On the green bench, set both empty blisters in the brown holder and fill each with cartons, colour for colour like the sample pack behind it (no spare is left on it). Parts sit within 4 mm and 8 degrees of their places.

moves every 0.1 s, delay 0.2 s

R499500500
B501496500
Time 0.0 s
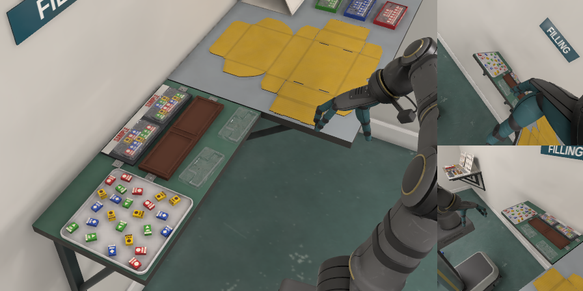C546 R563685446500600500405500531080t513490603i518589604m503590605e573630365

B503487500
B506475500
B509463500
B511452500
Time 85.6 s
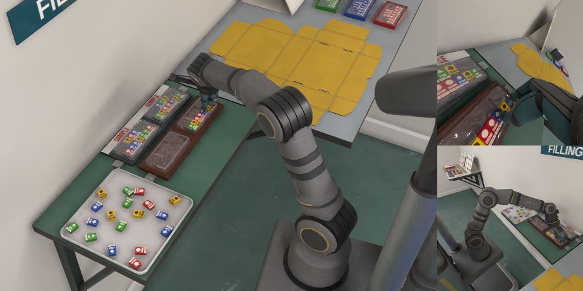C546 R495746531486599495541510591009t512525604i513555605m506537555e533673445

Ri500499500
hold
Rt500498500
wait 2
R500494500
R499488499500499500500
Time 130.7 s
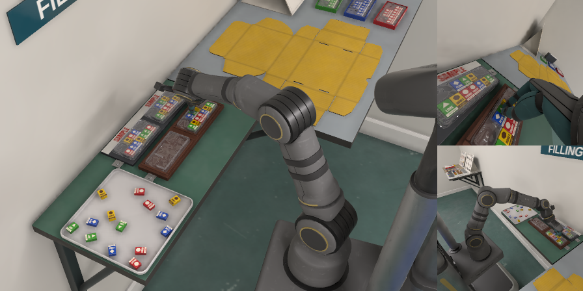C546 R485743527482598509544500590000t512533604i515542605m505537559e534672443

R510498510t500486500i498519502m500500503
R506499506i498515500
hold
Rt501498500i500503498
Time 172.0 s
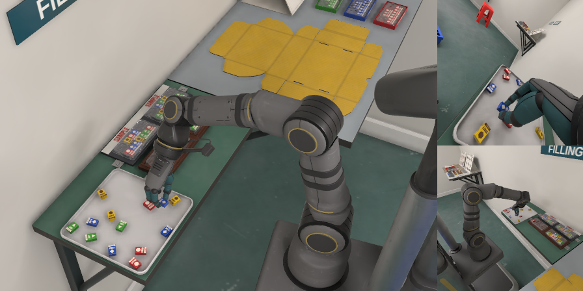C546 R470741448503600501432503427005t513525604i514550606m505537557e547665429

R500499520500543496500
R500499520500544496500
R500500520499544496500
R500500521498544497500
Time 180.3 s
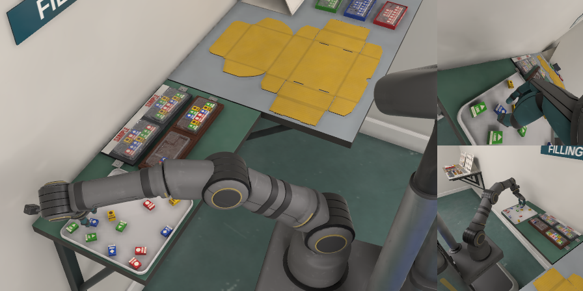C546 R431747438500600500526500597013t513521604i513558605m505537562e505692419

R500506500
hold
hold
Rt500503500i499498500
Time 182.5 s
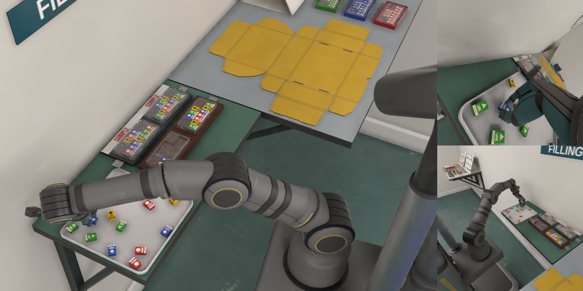C546 R431746438501600500524500597005t513527604i513552605m506537556e505691419

R513484516502473499500
R518488520503465498500
R521492523503460498500
R522496525503458499500
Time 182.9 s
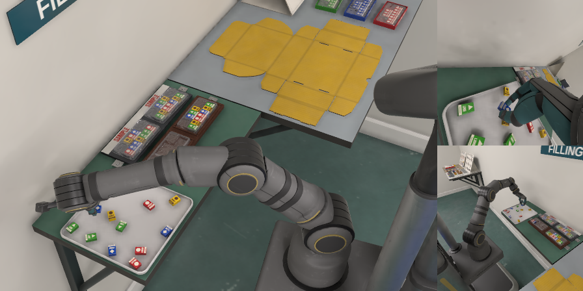C546 R435741443501600503495497600005t513527604i513552605m506537556e516680422

R522498525504457499500
R523500525504457500500
R522500524504457500500
R522500524503458500500
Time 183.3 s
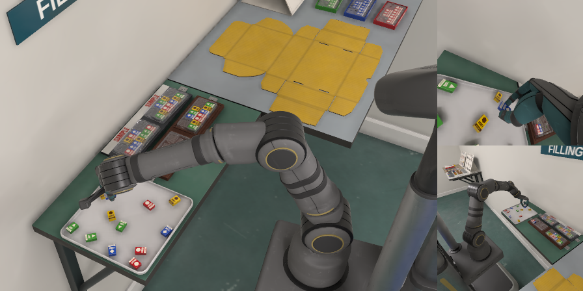C546 R442740452500600508445493584005t513527604i513552605m506537556e533669425

R521500523503459501500
R518499521502464501500
R515499518502470502500
R512499516502475502500
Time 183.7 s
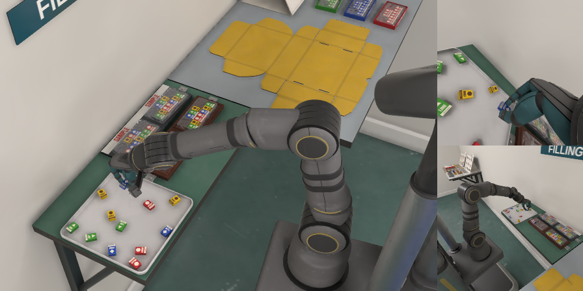C546 R450740460495599510412491547005t513527604i513552605m506537556e546665427

R512500515502477502500
R512500516502476501500
R512499516502474502500
R512499516502473502500
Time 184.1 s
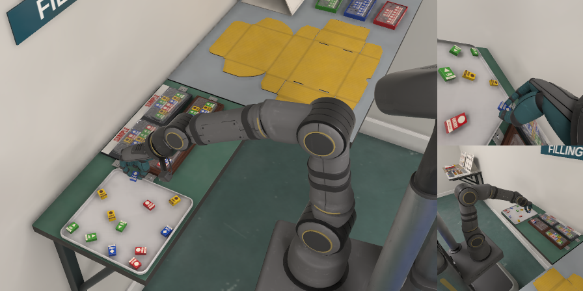C546 R454740466490599510403489520005t513527604i513552605m506537556e549665428

R514499518501468503500
R517499522501463504500
R520499525501458505500
R521499526501456505500
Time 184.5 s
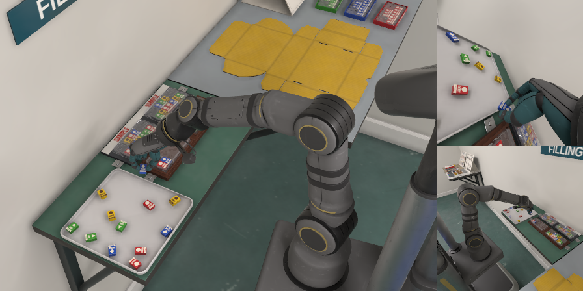C546 R459740472485599507402486483005t513527604i513552605m506537556e547666432

R522501527500456504500
R522504527500456503500
R520506525499460503500
R518507522499464503500
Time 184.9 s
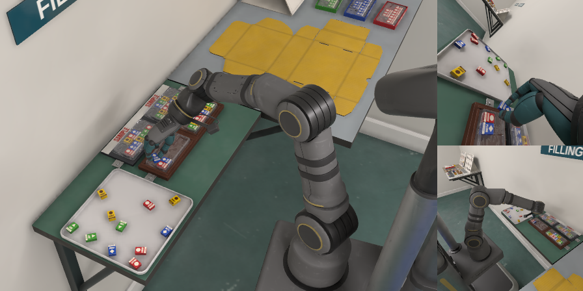C546 R466740481477597497425481436005t513527604i513552605m506537556e540671445

R514507517499472502500
R510506512499480501500
R505504507499489500500
hold
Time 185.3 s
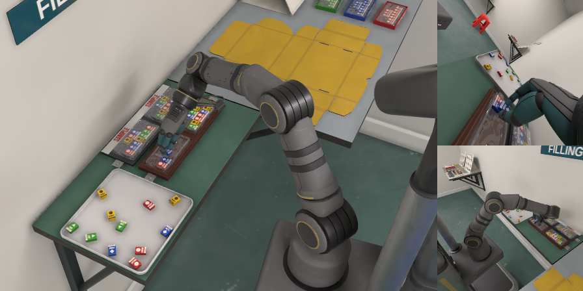C546 R471742487477597488454478414005t513527604i513552605m506537556e534679456

hold
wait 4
R499500499
hold
R499500499500499500500
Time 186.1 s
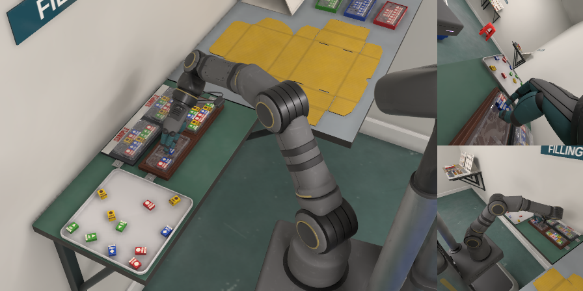C546 R472743488478597486458478412005t513527604i513552605m506537556e533680458

hold
hold
R501502500500500501500
R502504500499500502500
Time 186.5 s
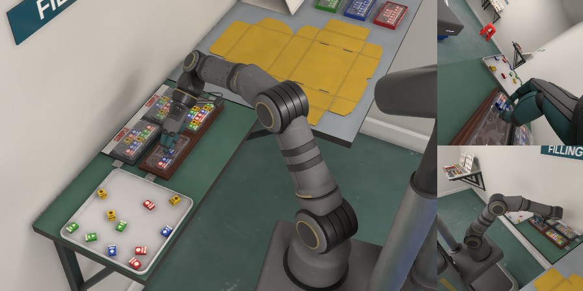C546 R472743488478597486459478412005t513527604i513552605m506537556e533680458

R502506500
R501505500
R501504500
R502502499
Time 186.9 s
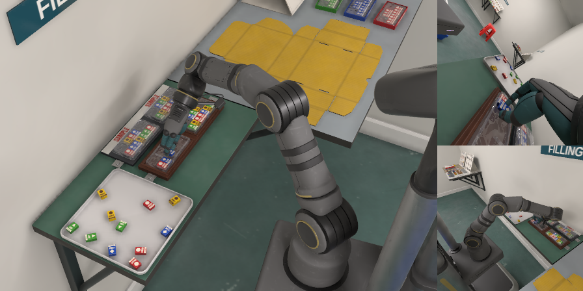C546 R472744488476596485459476412005t513527604i513552605m506537556e533680458

R501503499499500498500
R500503500498500497500
R498503500
R498501499t500503499
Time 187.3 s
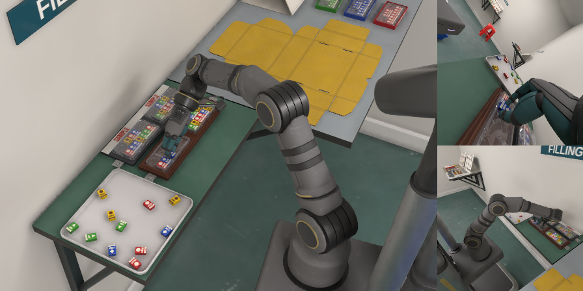C546 R473745487477596485459476412005t513527604i513552605m506537556e533681459

R498500498t500501500i500499500
Rt500499500i500501500
Rt500499500i500502500
Rt500498500i500502500
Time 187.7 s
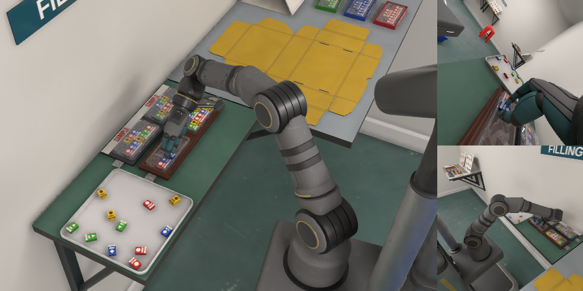C546 R472746487479596484458476412006t513526604i513552605m506537556e533681459

Rt500498500i500503500
Rt500498500
Rt500498500i500502500m500500502
Rm500501503
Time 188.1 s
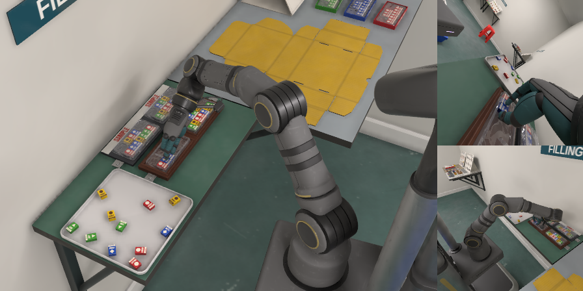C546 R472746487479596484458476412009t513524604i513555605m506537556e533681459

Ri499501500m500501503
Rt500499500m500500502
Ri500501500m500500502
hold
Rm500500502
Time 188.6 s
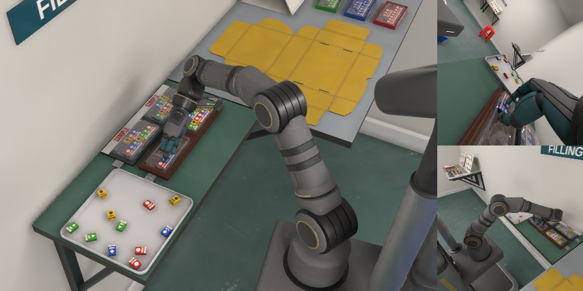C546 R472746487479596484458476412013t512522604i513557605m506537561e533681459

R500499500
R500493500
R499488499
R494487496501502499500
R487490491502505498500
R476492483503510496500
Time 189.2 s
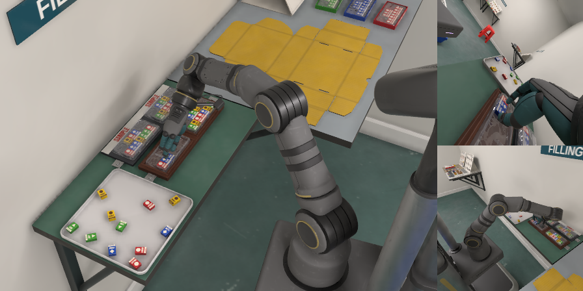C546 R472743487479596484458476412013t512522604i513557605m506537562e533680458

R465494475503514494500
R455496467504518492500
R449498463504520491500
R447500461504521491500
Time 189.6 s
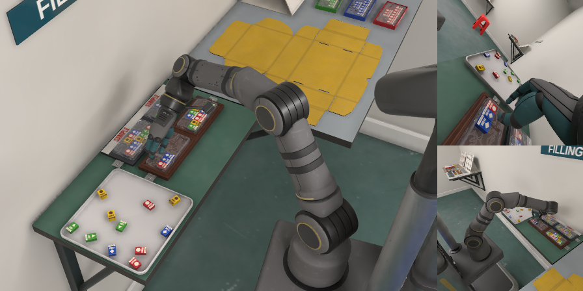C546 R461741479484598491444483419013t512522604i513557605m506537562e532677452

R446503462504521491500
R450507465503520492500
R456510469502517493500
R467511477501513494500
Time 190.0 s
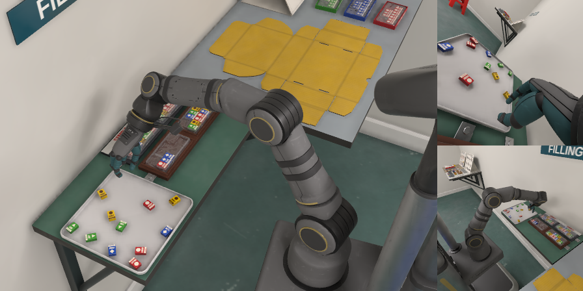C546 R443742465494600498424494435013t512522604i513557605m506537562e527676444

R477510484501510496500
R487507492
hold
hold
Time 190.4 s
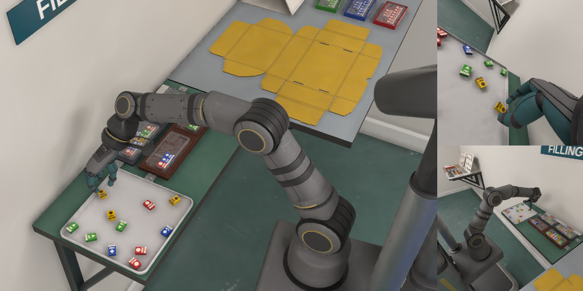C546 R434745459500600500416500446013t512522604i513557605m506537562e522678441

R500500500
hold
R500501500
R500504501
R500508501500500499500
R500510501
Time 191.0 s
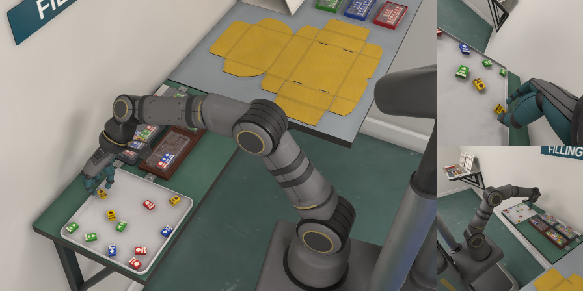C546 R433746458500600500416500446013t512522604i513557605m506537562e521679441

R500509500
R500506500
hold
hold
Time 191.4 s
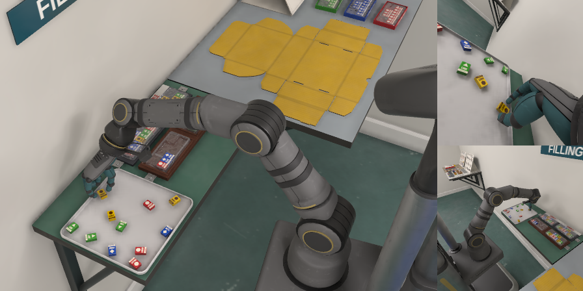C546 R433749458501600500416501446013t512522604i513557605m506537562e521679442

Rt500502500i499498500
Rt500504500i499496500
Rt500504500i500496500
Rt500504500i500495500
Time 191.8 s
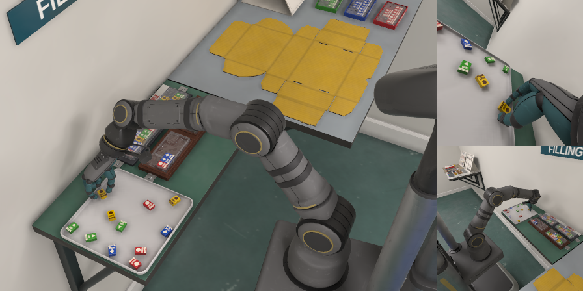C546 R433750458500600500416501446010t513523604i512556605m506537562e520679442

Rt500504500i500495500
Ri501495500
Rt500502499i500497499
Rt501504498i501495498m500499498
Rm500500497
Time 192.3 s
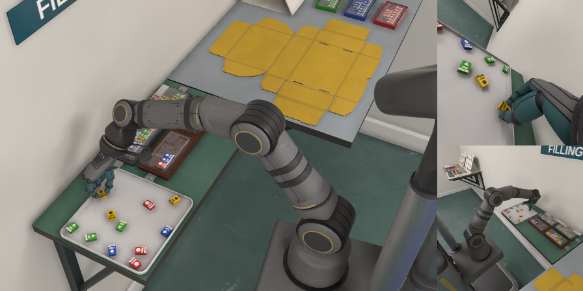C546 R433749458500600500416500446005t513526605i513552606m506537562e521679442

Rt501506499i501494499
Rt500506499m500500497
hold
Rm500500497
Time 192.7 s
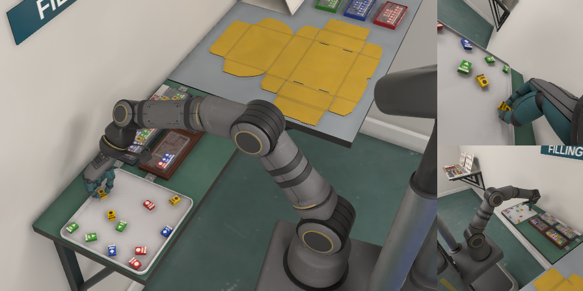C546 R433750458500600500416501446005t513526604i513551605m506537559e521679442

hold
R500499500
R500493500
R501487501
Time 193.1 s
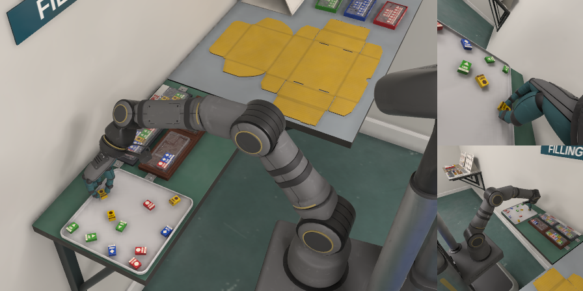C546 R433749458500600500416501446005t513527604i513551606m506537556e521679442

R506482505500498501500
R514481511500495503500
R526482520500490505500
R537484529499486507500
